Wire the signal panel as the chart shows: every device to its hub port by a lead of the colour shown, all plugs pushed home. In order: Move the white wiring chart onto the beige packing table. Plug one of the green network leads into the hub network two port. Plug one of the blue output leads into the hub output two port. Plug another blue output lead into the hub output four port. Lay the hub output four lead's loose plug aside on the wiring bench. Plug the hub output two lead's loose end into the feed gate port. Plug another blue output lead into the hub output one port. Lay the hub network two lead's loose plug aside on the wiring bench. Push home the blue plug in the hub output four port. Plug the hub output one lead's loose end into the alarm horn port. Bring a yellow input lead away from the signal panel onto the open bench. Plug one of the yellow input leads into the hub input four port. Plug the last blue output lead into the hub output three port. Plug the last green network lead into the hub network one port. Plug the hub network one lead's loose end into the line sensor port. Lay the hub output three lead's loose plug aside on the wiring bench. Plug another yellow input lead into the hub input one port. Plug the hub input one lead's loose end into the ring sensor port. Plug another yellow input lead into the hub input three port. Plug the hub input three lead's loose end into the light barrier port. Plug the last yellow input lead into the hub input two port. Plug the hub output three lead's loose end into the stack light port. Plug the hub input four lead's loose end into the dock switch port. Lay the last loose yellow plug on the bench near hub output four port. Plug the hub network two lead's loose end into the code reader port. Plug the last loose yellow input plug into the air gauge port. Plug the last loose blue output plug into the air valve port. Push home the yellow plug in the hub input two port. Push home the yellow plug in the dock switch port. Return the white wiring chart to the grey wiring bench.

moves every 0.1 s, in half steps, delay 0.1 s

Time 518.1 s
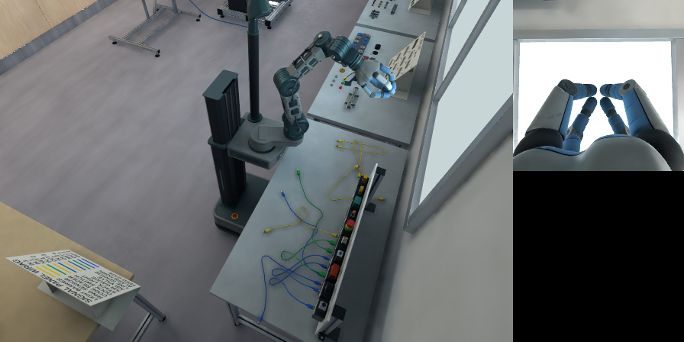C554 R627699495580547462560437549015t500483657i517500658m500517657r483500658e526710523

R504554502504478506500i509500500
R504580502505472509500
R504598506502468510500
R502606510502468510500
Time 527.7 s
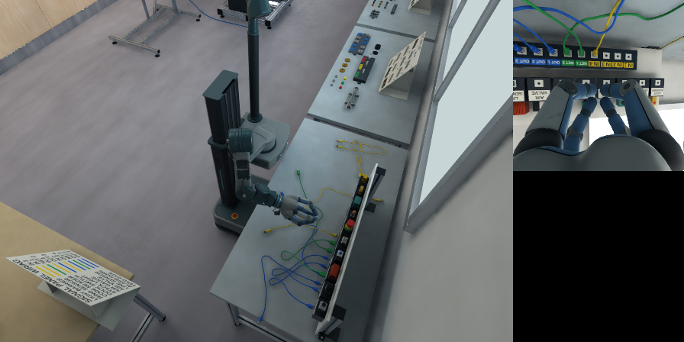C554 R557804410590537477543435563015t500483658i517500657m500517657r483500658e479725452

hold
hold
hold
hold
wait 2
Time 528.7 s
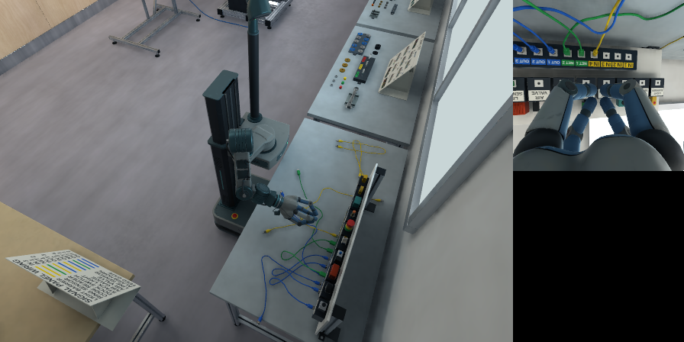C554 R557804410590537477543435563015t500483658i517500657m500517657r483500658e479725452

hold
hold
hold
hold
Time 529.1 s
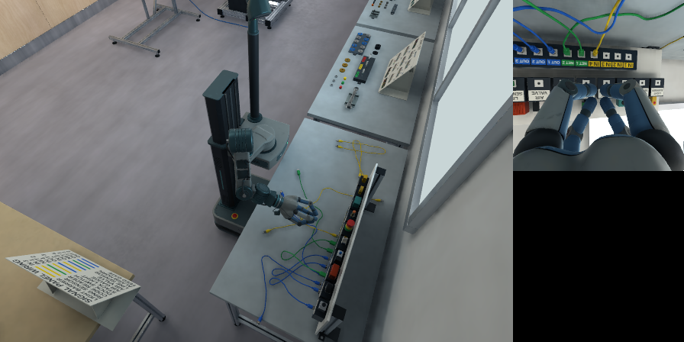C554 R557804410590537477543435563015t500483658i517500657m500517657r483500658e479725452

hold
hold
hold
hold
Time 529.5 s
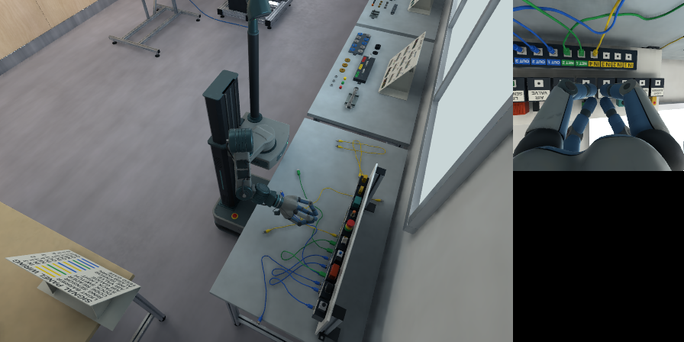C554 R557804410590537477543435563015t500483658i517500657m500517657r483500658e479725452

hold
hold
hold
hold
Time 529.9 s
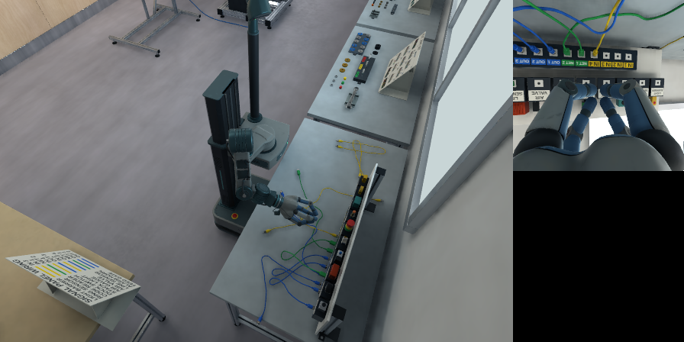C554 R557804410590537477543435563015t500483658i517500657m500517657r483500658e479725452

hold
hold
hold
hold
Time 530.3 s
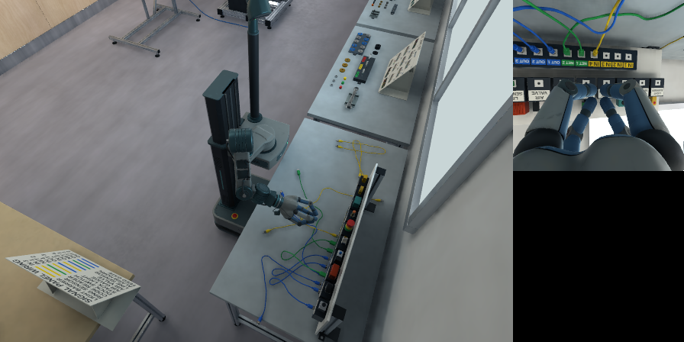C554 R557804410590537477543435563015t500483658i517500657m500517657r483500658e479725452

hold
hold
hold
hold
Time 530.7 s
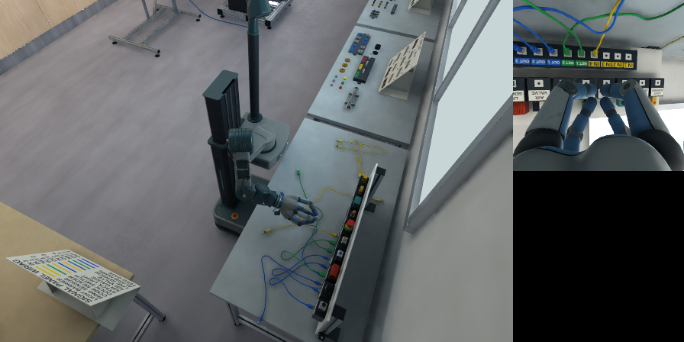C554 R557804410590537477543435563015t500483658i517500657m500517657r483500658e479725452

hold
hold
hold
hold
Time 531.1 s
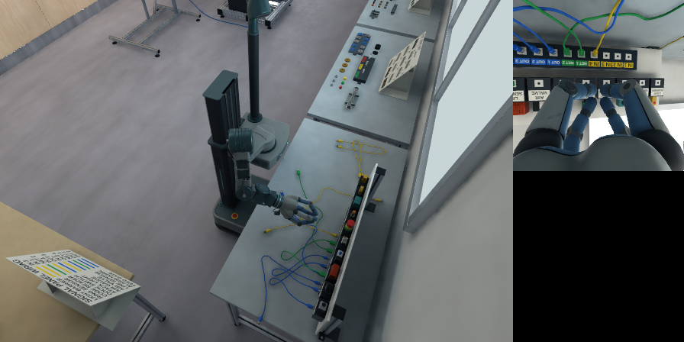C554 R557804410590537477543435563015t500483658i517500657m500517657r483500658e479725452

hold
hold
hold
hold
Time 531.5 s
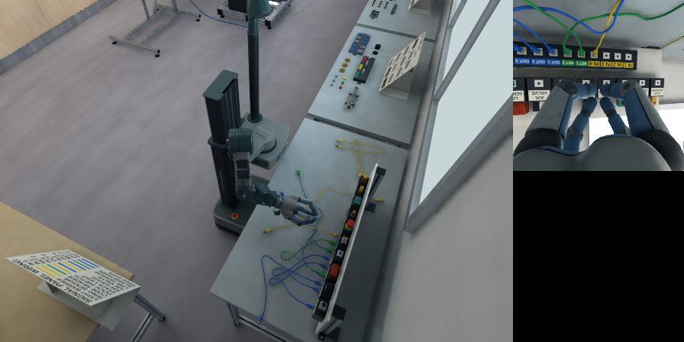C554 R557804410590537477543435563015t500483658i517500657m500517657r483500658e479725452

R505498518502514505500
R509496536505530512500
R513496546506536514500e534442590
R514498545506534514500e532448600
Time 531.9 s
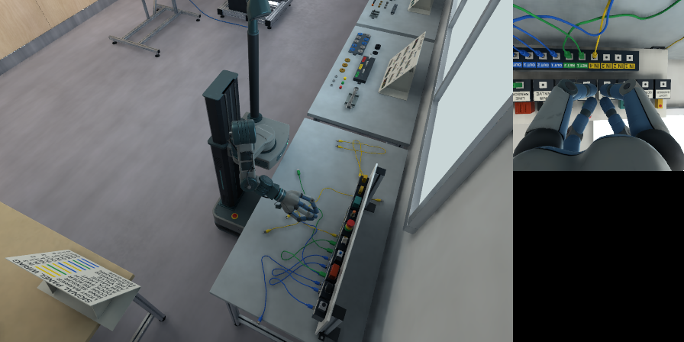C554 R558804414584542466554436554015t500483658i517500657m500517657r483500658e482720458

R509500540506532514500e523458604
R512500539505530512500e507470604
R514498540505532512500e504482593
R513496542508534511500e508486575
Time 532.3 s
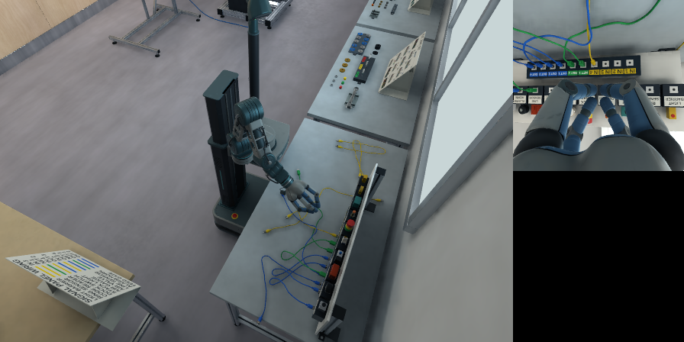C554 R560805423570551451570439537015t500483658i517500657m500517657r483500658e486711479

R518498540510534512500e518494551
R523502540510536512500e530504539
R525504545508538511500e544510533
R529508550511538510500
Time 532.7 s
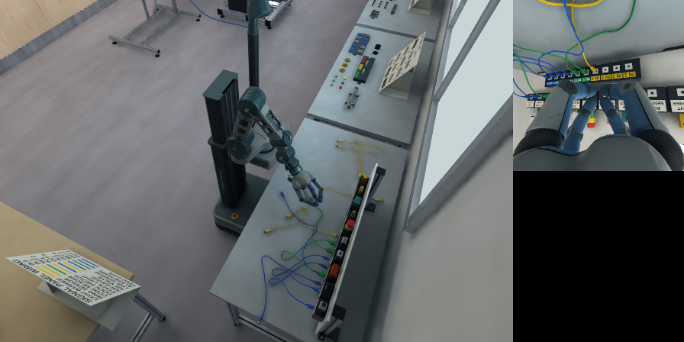C554 R563805431553560440581443514015t500483658i517500657m500517657r483500658e490710491

R535514548512538508500
R533518547514536509500
R533520547514536509500e575512505
R533522547514536507500e581512502
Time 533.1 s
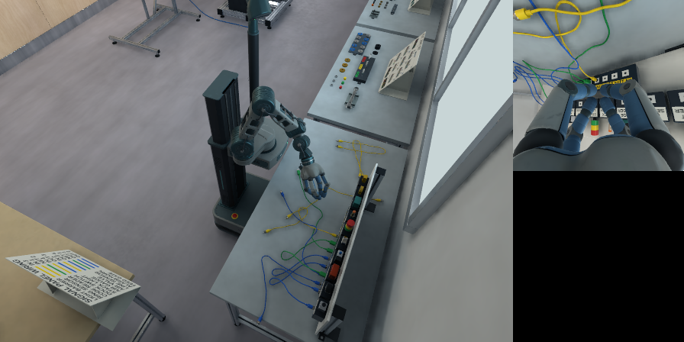C554 R569808442532568434584448487015t500483658i517500657m500517657r483500658e501713495

R534526543513536506500e586512502
R534526543513536506500e584514505
R537528543515536505500e579520507
R535532542516534503500
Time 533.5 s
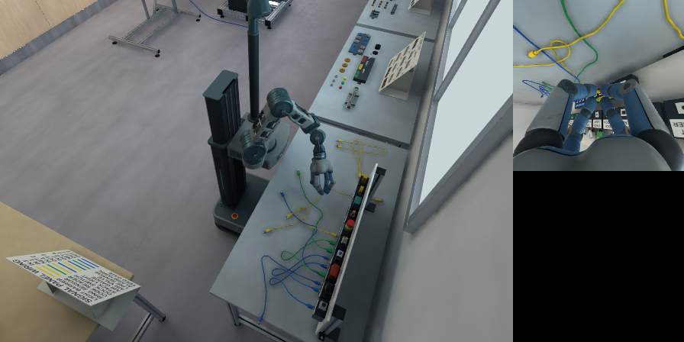C554 R576813451512575435579453460015t500483658i517500657m500517657r483500658e519715496

R535536542515534501500
R537542543515534501500
R536554540516534499500
R534568535516532499500
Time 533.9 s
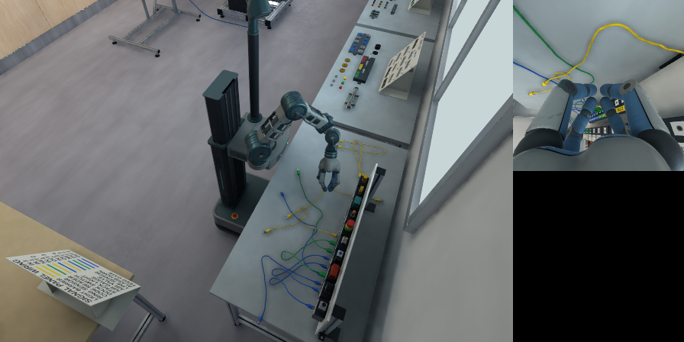C554 R583822460496582444566460436015t500483658i517500657m500517657r483500658e534721498

R524572523514526498500
R513568511512518497500
R504554502508510497500
R499538497505504498500
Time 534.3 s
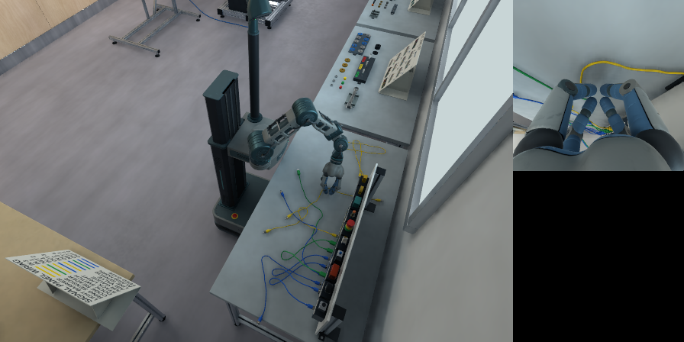C554 R587837465487587453553466422015t500483658i517500657m500517657r483500658e546730498

R501524498504500497500
hold
R504502511
R512502526
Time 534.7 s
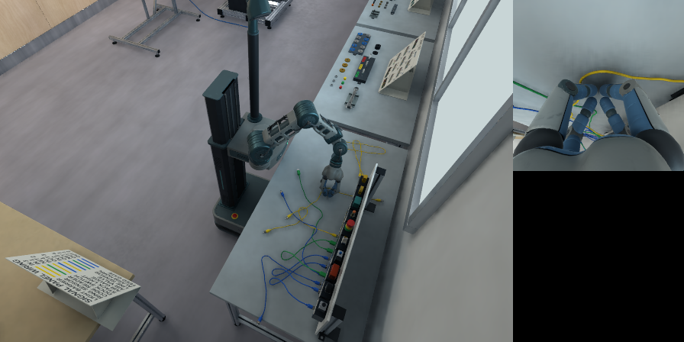C554 R587841464488588455551466421014t500484657i516500657m500517657r483500658e548732497

R520502541
R525500550
R525500554t500498501i502500501e513514528
R524502556
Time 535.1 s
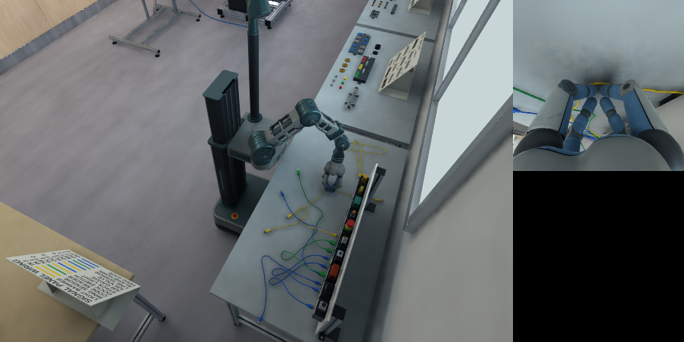C554 R592841473488588455552466421014t500484657i516500657m500517657r483500658e551733500

R521502557t500498501
R520502559
R518502560
R513502560t500497501i503500501
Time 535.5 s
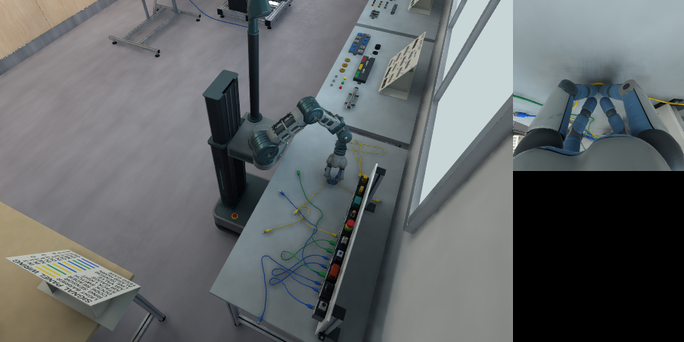C554 R596841485488588454552466421014t500484657i516500657m500517657r483500658e554735507

R509502560
R506502561
R502502561
R497502561t500496502
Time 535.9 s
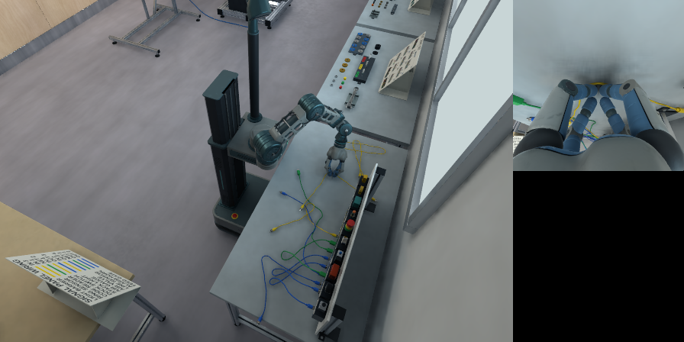C554 R598841498488588454552466421014t500484657i516500657m500517657r483500658e556737513

R493502561i504500502
R488502561
R486502560
R486502560e490514529
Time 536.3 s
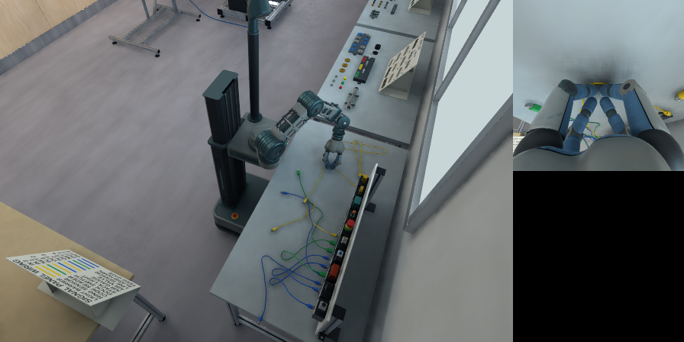C554 R596841511488588454551466421014t500484657i516500657m500517657r483500658e556737519

R485502559e493510528
R483502558t500496501e493510528
R485502555e494508526
R485502548
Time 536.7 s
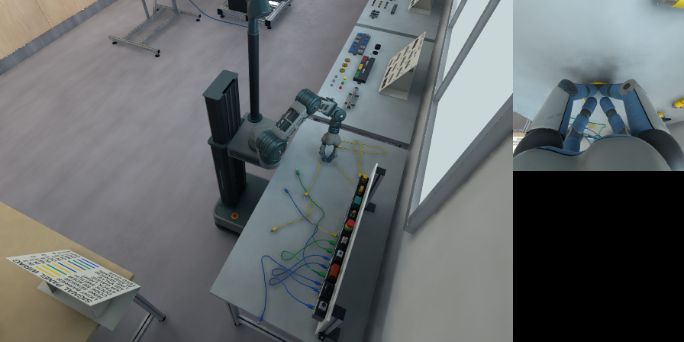C554 R593841523488588454552466421015t500483657i517500658m500517657r483500658e554739525

R488504534
Rt500497502
R498502504i504500501
hold
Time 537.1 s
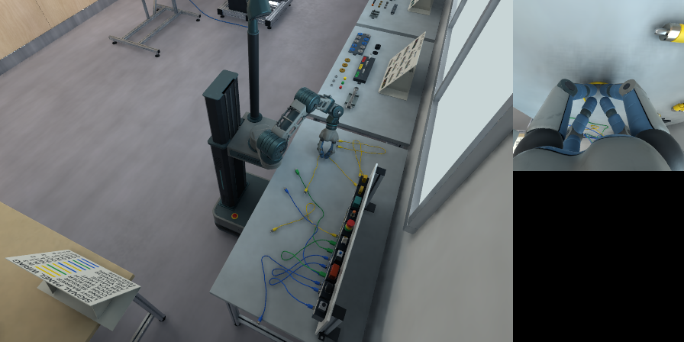C554 R591841529488588454551466421015t500483657i517500657m500517657r483500658e553740529

hold
R496486485500510500500
R490470466500518500500
R480470437500514500500t500500499i499500500
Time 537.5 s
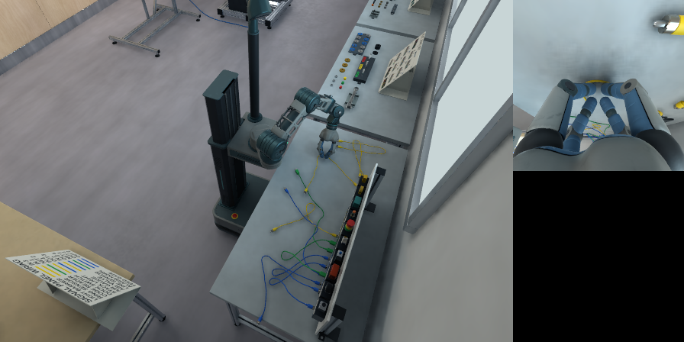C554 R590839527486588455548466419018t500480659i520500658m500517657r483500658e553739528

R471480413t500503499i497500500
R466490401t500503499i497500499
R463498398
R462504395
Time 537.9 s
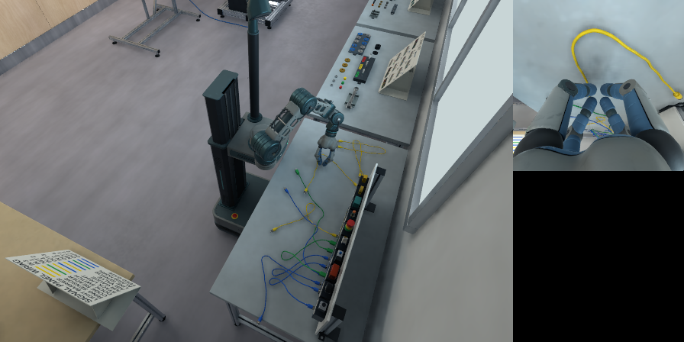C554 R584835509484588456544467417015t500483658i518500658m500517657r483500658e547732518

R463506398
R467510413
R471516432
R477522456
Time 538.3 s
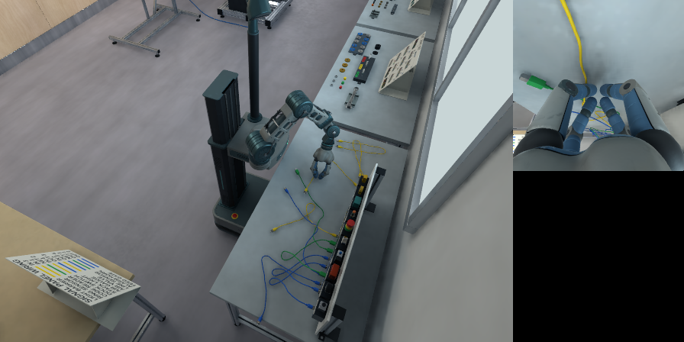C554 R576837488484588456545467417015t500483658i517500657m500517657r483500658e541728508

R481524475
R478516494
R472506507e494490504
R471502515e497484505
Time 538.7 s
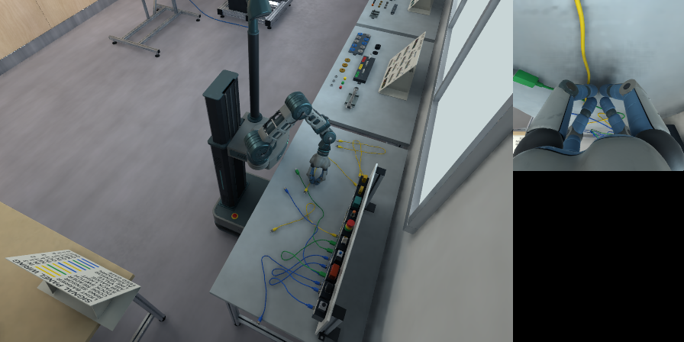C554 R572841484484588456544466417014t500484657i516500657m500517657r483500658e540728506

R472500516t500498500e496484505
R471500515i501500501e493488505
R472500513e493488505
R474500512t500498501
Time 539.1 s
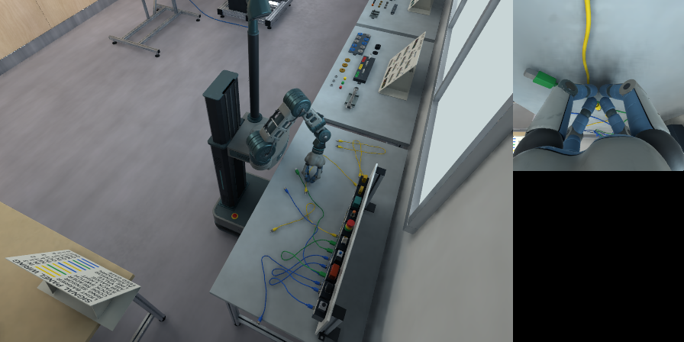C554 R565841487484588456545466417014t500484657i516500657m500517657r483500658e538724507

R479498512t500492501i508500501m500507501r494500500
R489482504496504503500t500487501i512500500m500509500r491500500
R500466496493510505500t500487500i513500500
R491458482488516507500t500495500i505500500
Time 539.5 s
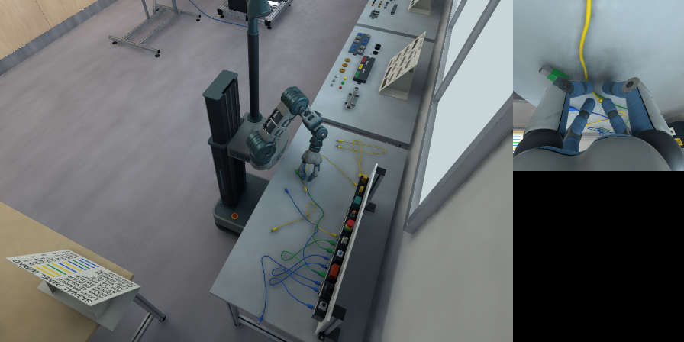C554 R562838488483587454543465417030t500474658i524500658m500523658r477500658e536722508

R472460471483522507500t500501500
R457470466480526510500t500503500i498500500
R452482466481526511500t500503500
R456490472484524510500
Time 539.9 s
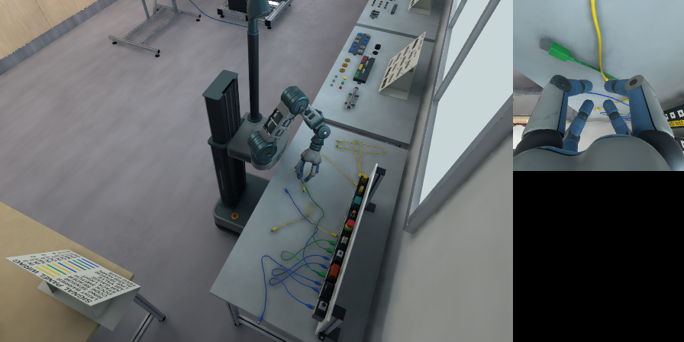C554 R555830482469580448532458415034t500473658i527500658m500526657r474500658e536721507

R460492476487520509500
R478496485
hold
R500500500
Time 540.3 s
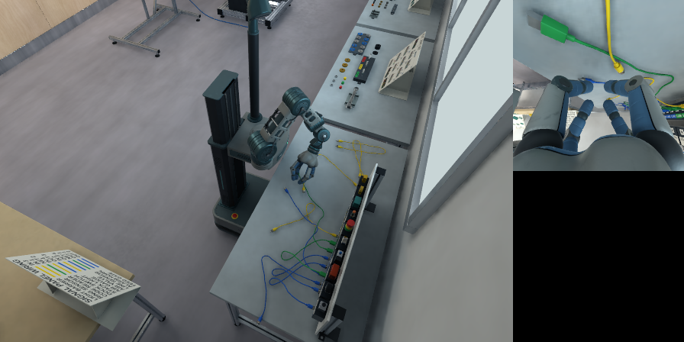C554 R548829478460575447524453415033t500474658i526500658m500526657r474500658e537722506

hold
hold
R505502494499488502500
R511504487496476503500
R513506486496470505500
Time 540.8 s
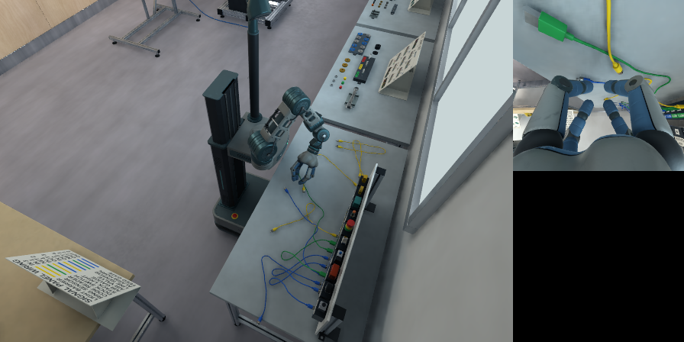C554 R549829477462574444530453417033t500474658i526500658m500526657r474500658e537722507

R513506486495470502500
R513506486495468502500
R511506486495468502500
R513506486497468501500
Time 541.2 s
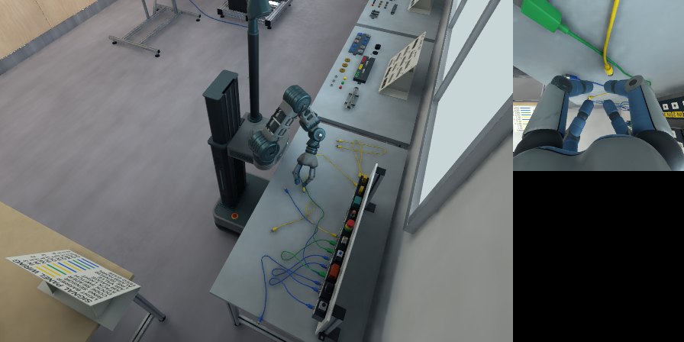C554 R552831474475571434549450428033t500474658i526500658m500526657r474500658e538722510

R511504486496470500500
R511504487496470500500
R511508487496472500500
R508518493497482501500
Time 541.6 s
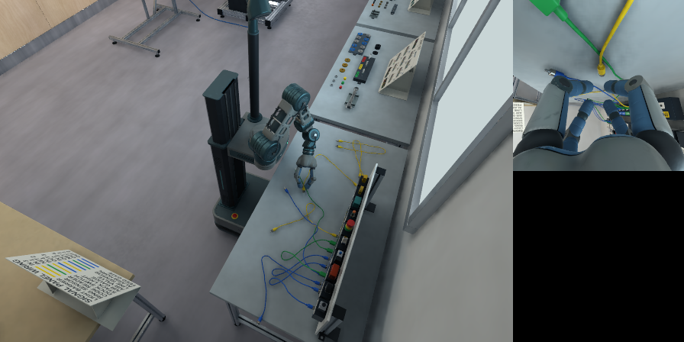C554 R555832471490569428564449442033t500474658i526500658m500526657r474500658e537723514

R504528497
R500530500500498500500
R497524501
R493514501
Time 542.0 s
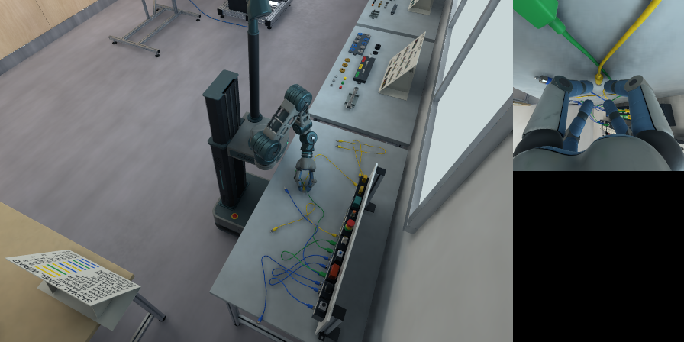C554 R556837470494568427567449447033t500474658i526500658m500526657r474500658e540726517

R488506503
R479500501500506500500
R475498501500512500500
R475500501500514500500
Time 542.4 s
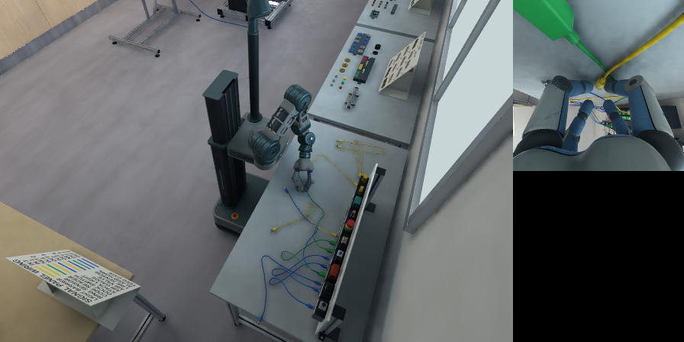C554 R553838470492568427566448445033t500474658i526500658m500526657r474500658e540727518

R475500501500514500500
R477500502500514500500
R481498502500514500500
R488488501502512501500
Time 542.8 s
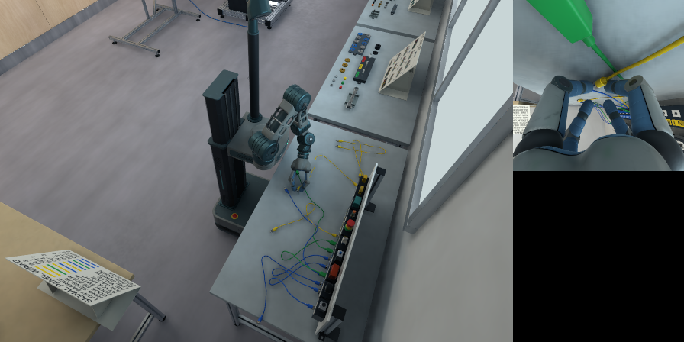C554 R547838471485568428559448439033t500474658i526500658m500526657r474500658e539727517

R497478501504508500500
R503468504511508496500
R507464508513508495500
R506468510510504498500
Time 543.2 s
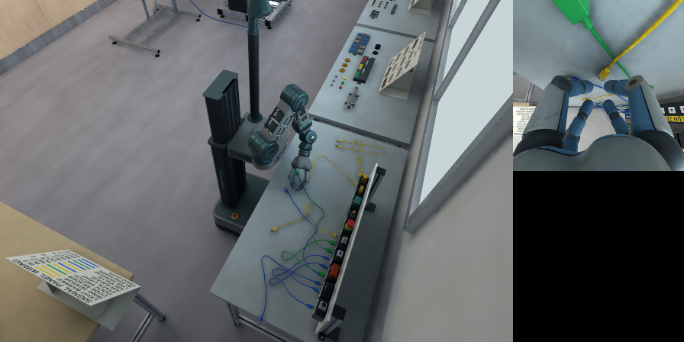C554 R547833472481572433554451432033t500474658i526500658m500526657r474500658e535722512

R507476512
R505488509
hold
R500500500
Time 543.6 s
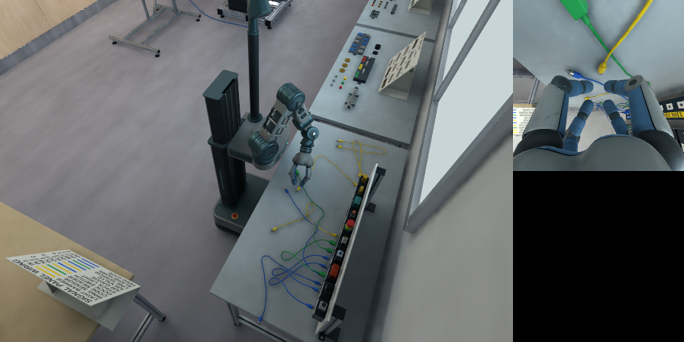C554 R548829474481574436553453430033t500474658i526500658m500526657r474500658e531718508

hold
hold
hold
hold
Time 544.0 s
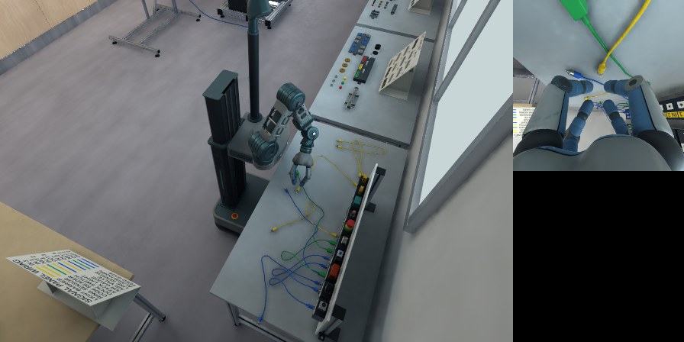C554 R548829474481574436553453430033t500474658i526500658m500526657r474500658e531718509

hold
hold
hold
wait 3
R503514495492510503500
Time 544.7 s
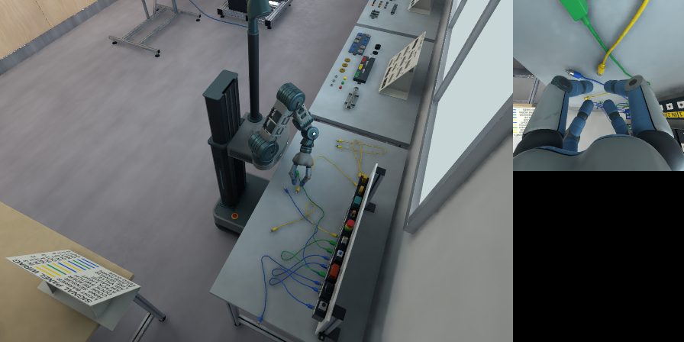C554 R548829474481574435553453430033t500474658i526500658m500526657r474500658e531718509

R504528491484520506500
R506534492481524506500
R504532495483522507500
R502530496489512504500
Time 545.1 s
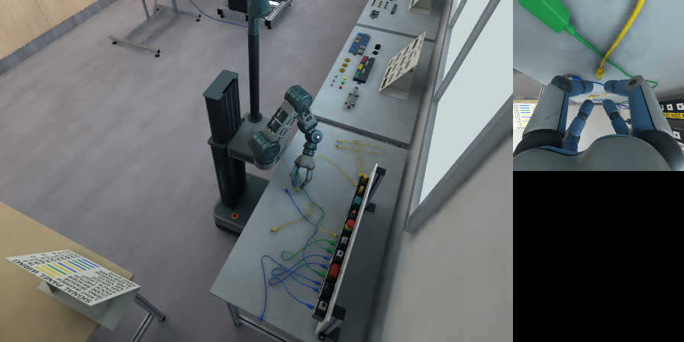C554 R549834472471567432547448429033t500474658i526500658m500526657r474500658e542726513

R502526496496504500500
R501518498
R500510500t500506500i495500500m500495500r506500500e497510501
R501506503
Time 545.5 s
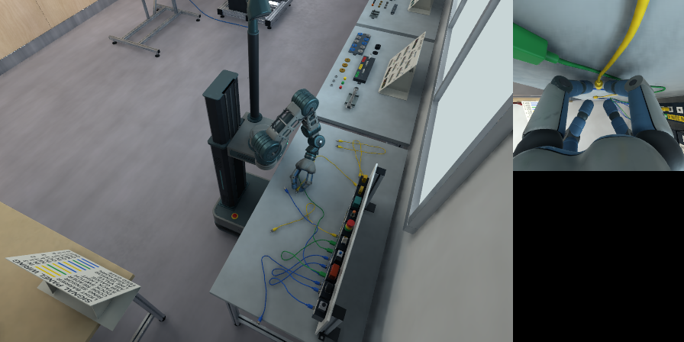C554 R549839471465563430543445429033t500474658i526500658m500526657r474500658e549732516

R501506503t500506500i495500500
R504506502t500504500i495500500m500495500r505500500
R503506504t500502499i498500499m500499499r502500499
Rt500504498i495500498m500495498r506500497
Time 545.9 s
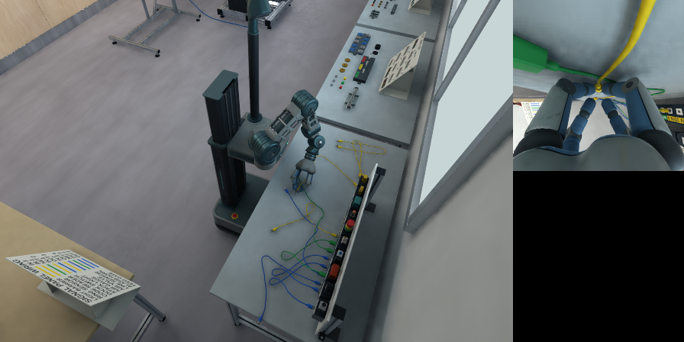C554 R549840472466563430543445429021t500481658i520500657m500520657r480500658e549734516

Rt500505497i494500496m500494497r506500496
Rt500506498i492500497m500493498r507500497
Rt500506498
hold
